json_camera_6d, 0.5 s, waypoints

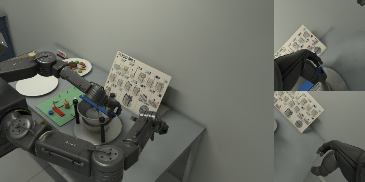R 85 199 1155, -6 79 61, 59 -46 66, 40, tips 13 13 104, 20 65 105, 5 66 105, -8 34 55, -18 33 50. L -115 123 1293, -5 80 60, -72 39 -58, 28, tips 13 -19 104, 20 -59 105, 5 -60 105, -9 -34 56, -18 -33 50. Base. Camera 1063, 5 -80 -60
{"right": {"position": [0.085, 0.199, 1.155], "rotation": [-0.806, -0.394, 0.442, 0.589, -0.464, 0.661], "gripper": 0.040, "thumb": [0.013, 0.013, 0.104], "index": [0.020, 0.065, 0.105], "middle": [0.005, 0.066, 0.105], "ring": [-0.008, 0.034, 0.055], "little": [-0.018, 0.033, 0.050]}, "left": {"position": [-0.115, 0.123, 1.293], "rotation": [0.691, 0.466, -0.552, -0.721, 0.387, -0.575], "gripper": 0.028, "thumb": [0.013, -0.019, 0.104], "index": [0.020, -0.059, 0.105], "middle": [0.005, -0.060, 0.105], "ring": [-0.009, -0.034, 0.056], "little": [-0.018, -0.033, 0.050]}, "base": [0.000, 0.000, 0.000]}

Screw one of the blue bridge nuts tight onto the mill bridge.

{"right": {"position": [0.084, 0.197, 1.155], "rotation": [-0.806, -0.393, 0.442, 0.589, -0.465, 0.661], "gripper": 0.040, "thumb": [0.013, 0.013, 0.104], "index": [0.020, 0.065, 0.105], "middle": [0.005, 0.066, 0.105], "ring": [-0.008, 0.034, 0.056], "little": [-0.018, 0.033, 0.050]}, "left": {"position": [-0.140, 0.109, 1.310], "rotation": [0.689, 0.465, -0.555, -0.723, 0.389, -0.572], "gripper": 0.028, "thumb": [0.012, -0.019, 0.105], "index": [0.020, -0.059, 0.106], "middle": [0.005, -0.060, 0.105], "ring": [-0.009, -0.034, 0.055], "little": [-0.018, -0.033, 0.050]}, "base": [0.000, 0.000, 0.000]}
